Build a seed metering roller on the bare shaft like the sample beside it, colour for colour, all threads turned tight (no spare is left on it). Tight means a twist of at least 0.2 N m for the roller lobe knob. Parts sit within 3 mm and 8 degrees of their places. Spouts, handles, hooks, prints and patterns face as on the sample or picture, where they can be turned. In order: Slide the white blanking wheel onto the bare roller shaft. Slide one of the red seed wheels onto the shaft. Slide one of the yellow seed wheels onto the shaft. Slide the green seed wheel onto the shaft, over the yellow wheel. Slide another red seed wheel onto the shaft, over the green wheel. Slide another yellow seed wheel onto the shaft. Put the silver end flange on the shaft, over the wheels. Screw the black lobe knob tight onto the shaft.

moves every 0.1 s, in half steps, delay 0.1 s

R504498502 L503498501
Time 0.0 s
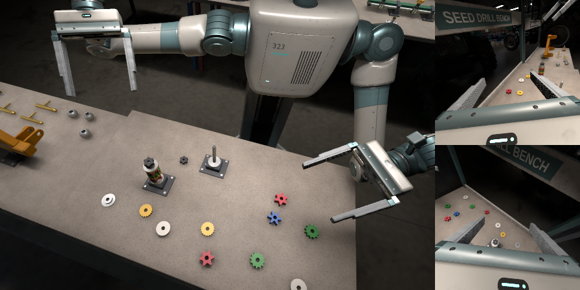C556 R433595347511568427402493480128e398617439 L559628300407526475474499597128e640687348

R509494492494496494500 L504484502
R518488476488490484500 L504460502
R534480450477480469500 L502424503
R550472427467472455500 L501392502
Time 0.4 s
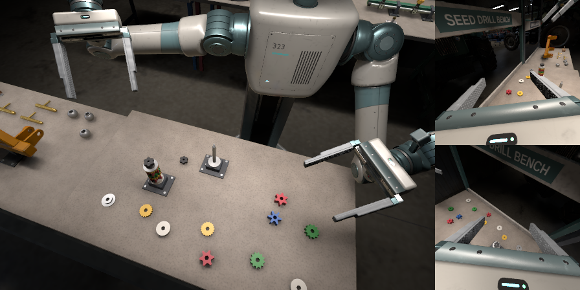C556 R435594344520562424403500475128e398619440 L559622300407526475474499597128e640683343

R560462409459468445500 L501370502e489402393
R564456403457468442500 L501360502e485386391
R564450400457470442500 L502358503e483378396
R564446400460472443500 L504356502e487372406
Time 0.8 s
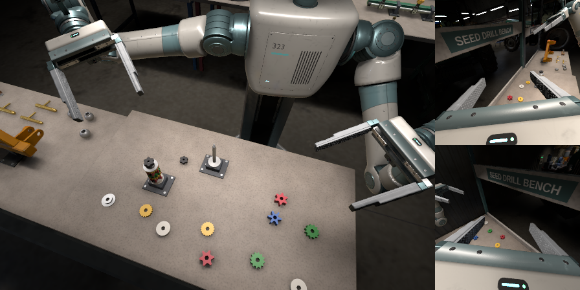C556 R446588327550533420413521455128e400626439 L559600300407526475474499597128e639665325

R564444400462478443500 L504358502e487368415
R563444401466482446500 L504356502e498362425
R558446406472490449500 L502358503e522358439
R554448410480496454500 L505362504e526358450
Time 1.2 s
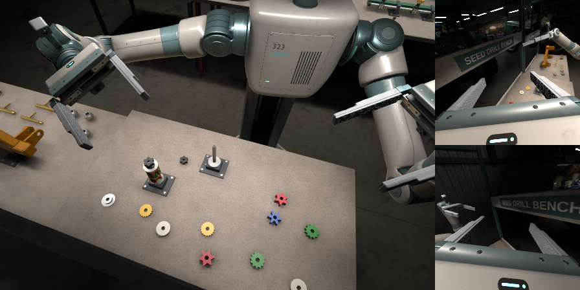C556 R456579310565499424429536439128e398624433 L559576299407527476474499597128e639641311

R547452422486504460500 L505374504e515374461
R542458434491508466500 L505392504e497396471
R532466447495510471500 L502416503
R524472458498512476500 L502442503
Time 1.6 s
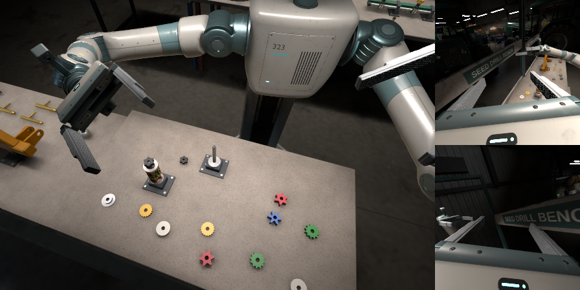C556 R463572298561481423437547438128e396615425 L559557300407527476474499597128e640621305

R520478467500510479500 L502464503
R520480475502508483500 L504480502
R517480478503506485500 L504490502
R517482481504506486500
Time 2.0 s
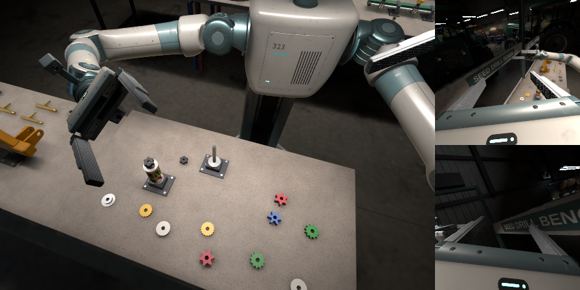C556 R466568291554474420440555442128e396611420 L559553300407526476474499597128e640616304

R516482484505504488500
R514484487506502490500
R510486489507500492500
R508490493506498494500
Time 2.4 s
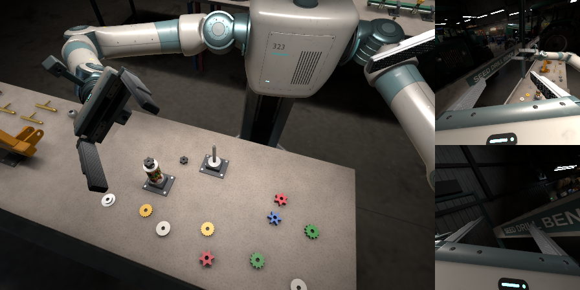C556 R468566289551473418443561444128e395606417 L559553300407526475474499597128e640616304

R505494497505498497500
R503496501
hold
hold
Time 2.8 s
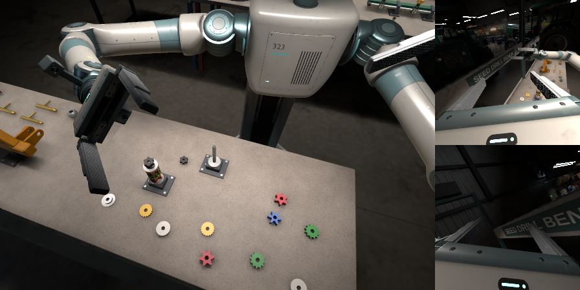C556 R469565288552474418444562445128e395604416 L559553300407526475474499597128e640616304

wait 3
R504496502 L505498504
R506496503 L505496504
hold
hold
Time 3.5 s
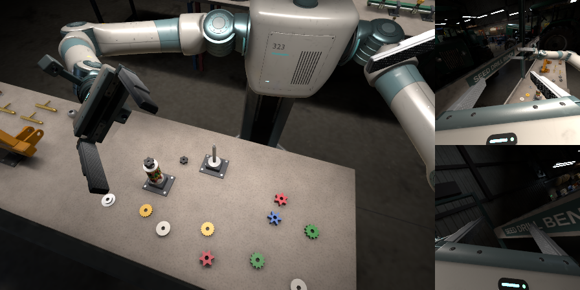C556 R469565288552474418444562445128e395603416 L559552300407526475474499597128e640616304

hold
R502498503 L504498502
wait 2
R504502502 L504502502
R504510502e500516496 L504512502e500516500
R504522502e500528496 L504522502e500528500
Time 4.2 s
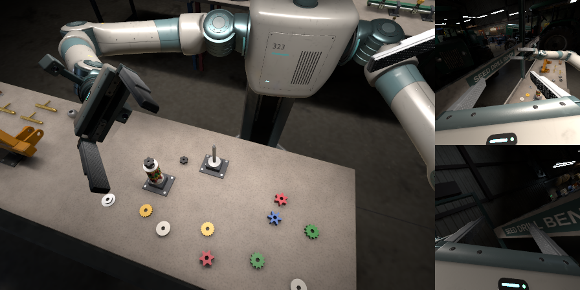C556 R469566288552474418444562445128e395604416 L559553300407526475474499597128e640617305

R502534503e500540496 L502534503e500540500
R501544502e501550497 L502544503e498548501
R502554503e501558497 L502556503e499560503
R502556503e501560497 L504558502e501562502
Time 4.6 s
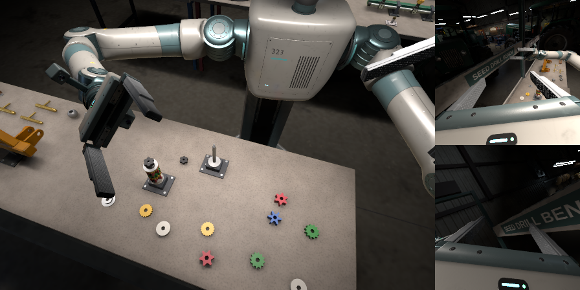C556 R469572288552474418444562445128e395611416 L559559300407526475474499597128e640624305

R502556503e501560497 L504556502e501562502
R502552503e500558496 L504552502e500556500
R502550503e500556496 L504550502e498554501
R502548503e500552496 L504548502e498552501
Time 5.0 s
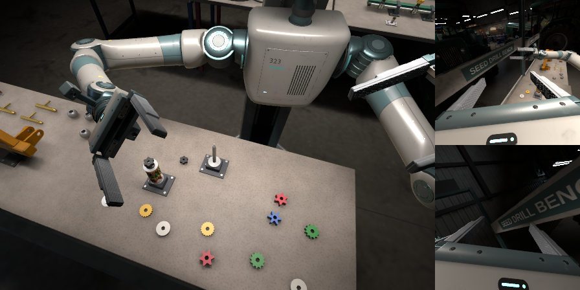C556 R469583288552474418444562445128e395621416 L559570300407526475474499597128e640634305

R502542503e500546496 L504542502e498546501
R502538503e500542496 L502538503e500542500
R502544503e500548496 L502542503e500546500
R501546502e500550496 L502546503e500550500
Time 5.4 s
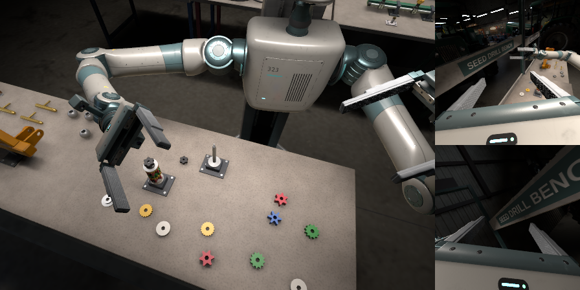C556 R469589288552474418444562445128e395628416 L559576300407526475474499597128e641641305

R501548502e500552496 L503548501e500554500
R501548502e500554496 L503550501e498554501
R504546502e500552496 L504546502e498552501
R504542502e500548496 L504542502e498548501
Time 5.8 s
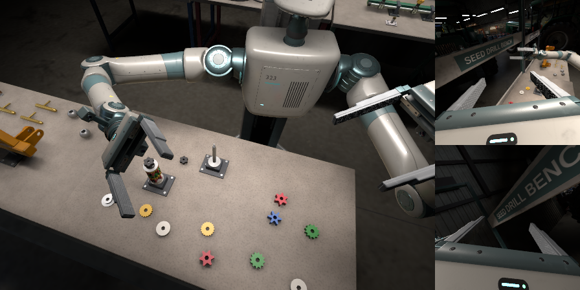C556 R469599288552474418444562445128e395637416 L559586300407526475474499597128e640650305

R502536503e500542496 L502538503e500542500
R502542503e501546497 L502542503e500548500
R502542503e501546497 L502542503e500546500
R502544503e501546497 L503542501e500546500
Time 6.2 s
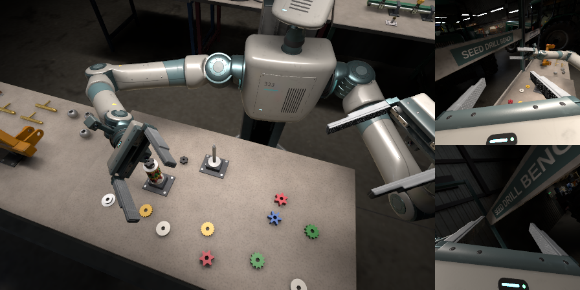C556 R469606288552474418444562445128e395644416 L559593300407526475474499597128e641657305

R502542503e500546496 L503542501e497546499
R502546503e500550496 L504546502e497552499
R501550502e500554496 L502550503e498554501
R501546502e500550496 L502546503e500550500
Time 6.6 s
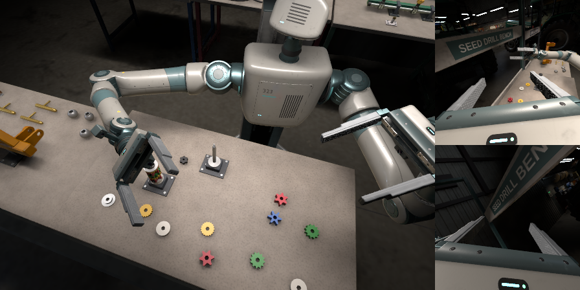C556 R469613288552474418444562445128e395652416 L559600300407526475474499597128e640665305

R503548501e500552496 L501548502e500554500
R504548502e500554496 L504550502e500554500
R502550503e501554497 L504550502e500556500
R502544503e501548497 L504544502e497548499
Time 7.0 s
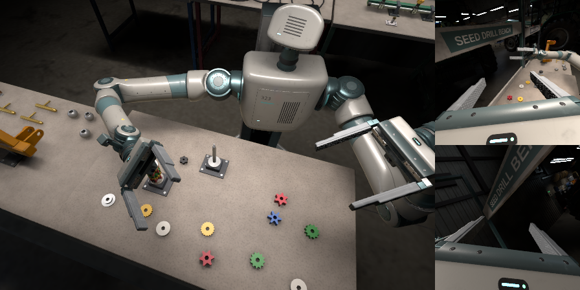C556 R469623288552474418444562445128e395661416 L559610300407526475474499597128e640674305

R502534503e501540497 L504534502e496538498
R502522503 L501522502
hold
hold
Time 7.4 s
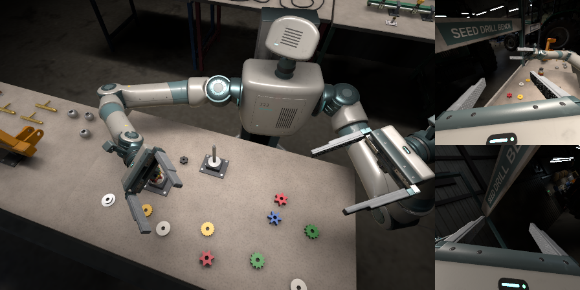C556 R469627288552474418444562445128e395666416 L559615300407526476474499597128e640678304

hold
hold
L504500502
L504500502 B497499500
B491496502
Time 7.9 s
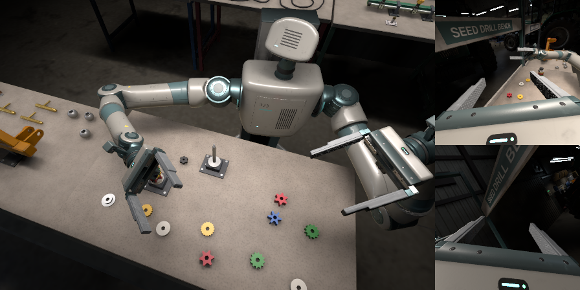C556 R469628289552474418444562445128e395666417 L559615300407526476474499597128e640679305

B481493504
B471489506
B462485507
B454482508
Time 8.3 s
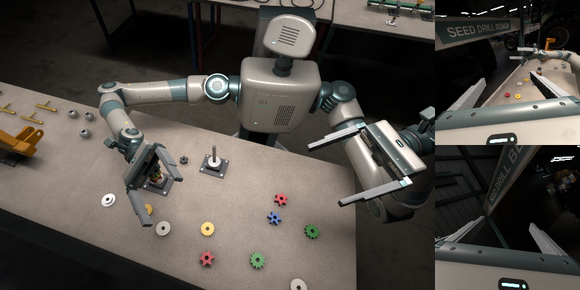C556 R468627299553474419445562444128e392666426 L559615312407526474473499596128e639678317

B448480509
B443477511
B439475512
B436475512
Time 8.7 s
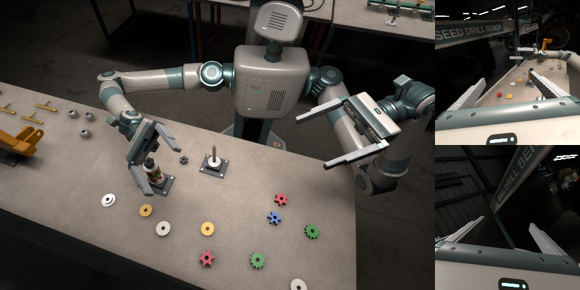C556 R466628317555474421446562443128e386666445 L556615333408526472470499595128e635679344

B435475512
B436475512
B438475512
B441476511
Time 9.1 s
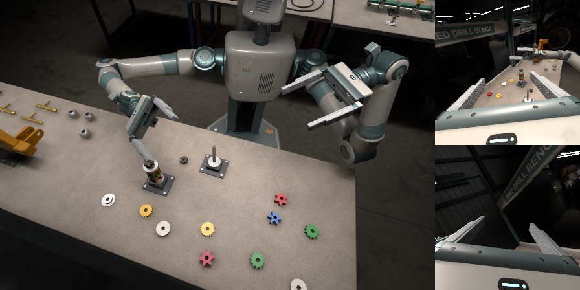C556 R462628343558474423448562441128e378666467 L551615361409526468467499594128e631679375

B445478511
B451481509
R504498500 B459485508
B468488506
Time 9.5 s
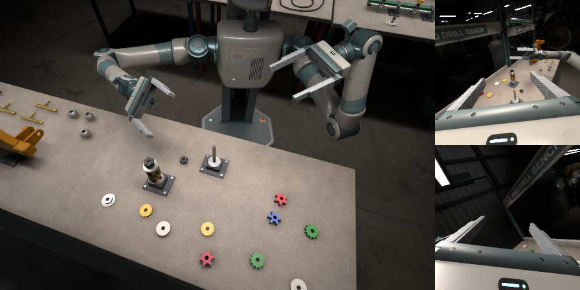C556 R457628365560474425450562439128e371666483 L546615386410526465464499593128e626679399

B477491505
B486494503
hold
hold
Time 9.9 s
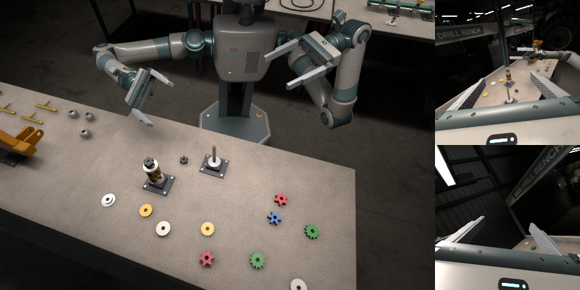C556 R456628370561474425451562439128e368666488 L545615393410526464463499593128e625679407

hold
hold
hold
hold
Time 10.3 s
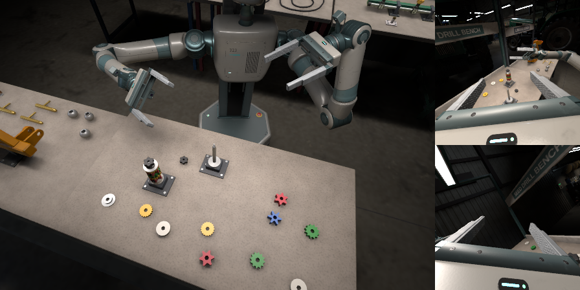C556 R457628370561474425451562439128e368666488 L545615392410526464463499593128e625679406

hold
hold
hold
hold
E504488
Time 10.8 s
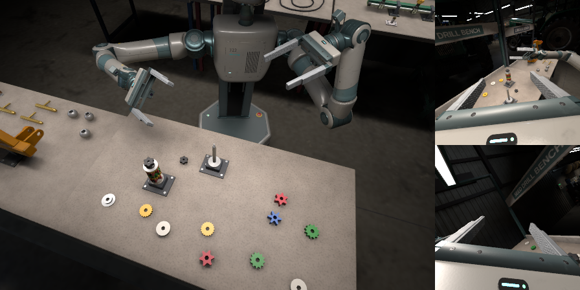C556 R457628370561474425451562439128e368666488 L545615392410526464463499593128e625679407

E511462
E521428
E529401
E533390
